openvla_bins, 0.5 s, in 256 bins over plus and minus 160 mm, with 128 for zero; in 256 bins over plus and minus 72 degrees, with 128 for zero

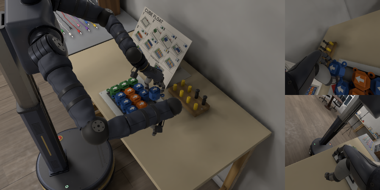R 13 157 1189, 0 68 74, -92 -28 26, 41, tips 15 8 124, 15 85 125, 6 43 74, -10 40 66, -22 39 59. L 62 -25 1345, 0 67 74, -99 -12 11, 33, tips 15 -14 125, 15 -79 125, 6 -45 63, -10 -43 57, -22 -41 51. Camera 1089, 0 -68 -74

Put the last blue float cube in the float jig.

167 86 167 128 117 117 110 128 128 128 128 128 128 128 128 128 128 128 128 128 128 128 138 79 173 128 117 117 48 128 128 128 128 128 128 128 128 128 128 128 128 128 128 128
